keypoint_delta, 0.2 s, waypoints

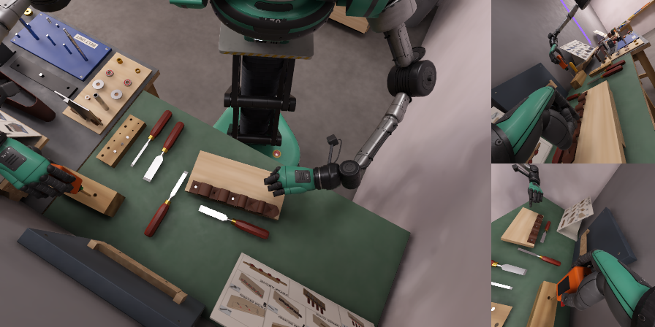R -402 657 198, 10 99 3, 77 -6 -63, 42, tips 15 15 125, 21 69 126, 4 76 127, -13 71 122, -28 66 109. L 100 804 226, -50 86 0, 86 50 1, 0, tips 21 -44 81, 18 -48 125, 6 -44 74, -10 -40 66, -22 -39 60. Base. Camera 1732, 3 94 33, 100 -4 0

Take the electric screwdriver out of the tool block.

R500499500511500490488502509t500507499i500501500m500493498r501499500l500500500 L500500500t500500500i499500500r500500500l500500500 B500500500
